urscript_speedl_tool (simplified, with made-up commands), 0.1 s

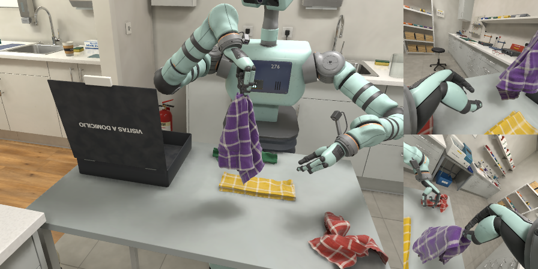R 113 246 777, 2 100 -6, 43 -6 -90, 0, tips 13 33 103, 14 45 104, 6 38 53. L 282 442 736, -76 57 33, 38 -3 93, 13, tips 12 -22 105, 13 -57 105, 5 -37 62. Base. Camera 598, 0 43 90, 100 -1 0

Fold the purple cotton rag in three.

right: speedl(in_tool([0.052, -0.038, -0.005, 0.03, 0.04, -0.54]), a=5)
right: rq_move(255)
right: set_thumb([0.000, 0.000, 0.000])
right: set_index([0.000, 0.000, 0.000])
right: set_middle([0.000, 0.000, 0.000])
left: speedl(in_tool([0.005, -0.010, -0.008, -0.31, 0.00, 0.18]), a=5)
left: rq_move(215)
left: set_thumb([0.000, 0.000, 0.000])
left: set_index([0.000, 0.000, 0.000])
left: set_middle([0.000, 0.000, 0.000])
set_base([0.000, 0.000, 0.00])
